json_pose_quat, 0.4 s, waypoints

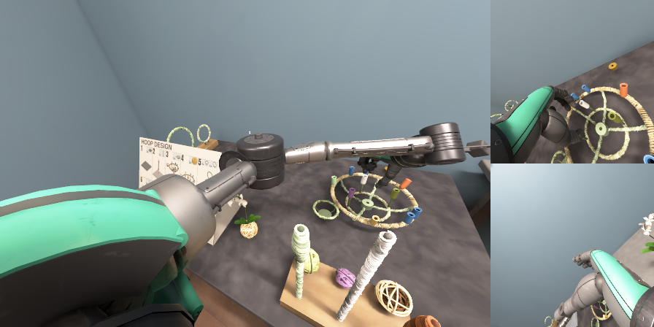R 471 -223 535, 12 99 4, 99 -12 -5, 96, tips 15 -12 123, 21 106 124, 4 106 125, -13 107 122, -28 104 102. L 670 145 128, 0 15 -99, -71 -70 -11, 46, tips 15 -16 125, 24 -77 125, 6 -77 125, -10 -40 66, -21 -39 60. Base. Head 48 28. Camera 152 68 521, 48 66 -57, 73 -67 -15
{"right": {"position": [0.471, -0.223, 0.535], "rotation": [0.492, -0.530, -0.446, -0.528], "gripper": 0.096, "thumb": [0.015, -0.012, 0.123], "index": [0.021, 0.106, 0.124], "middle": [0.004, 0.106, 0.125], "ring": [-0.013, 0.107, 0.122], "little": [-0.028, 0.104, 0.102]}, "left": {"position": [0.670, 0.145, 0.128], "rotation": [0.072, -0.920, 0.383, 0.029], "gripper": 0.046, "thumb": [0.015, -0.016, 0.125], "index": [0.024, -0.077, 0.125], "middle": [0.006, -0.077, 0.125], "ring": [-0.010, -0.040, 0.066], "little": [-0.021, -0.039, 0.060]}, "base": [0.000, 0.000, 0.000], "head": [0.843, 0.481]}

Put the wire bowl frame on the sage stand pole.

{"left": {"position": [0.670, 0.135, 0.050], "rotation": [0.072, -0.926, 0.371, 0.025], "thumb": [0.015, -0.017, 0.125], "index": [0.024, -0.076, 0.125], "middle": [0.006, -0.076, 0.125], "little": [-0.021, -0.039, 0.059]}, "head": [0.842, 0.480]}
